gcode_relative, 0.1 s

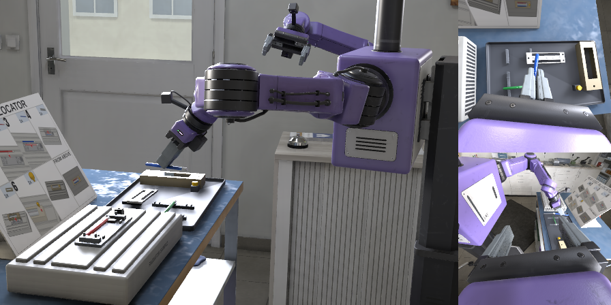R 356 -205 1220, -9 94 -32, 96 17 22, 94. L 527 178 984, 62 -2 -79, -3 -100 0, 7. Camera -156 1518 1364, 35 -91 -23, -93 -37 2

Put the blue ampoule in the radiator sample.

T2 G91 G1 X-3.0 Y23.3 Z0.3 A-0.1 B0.0 C7.0 S0.4
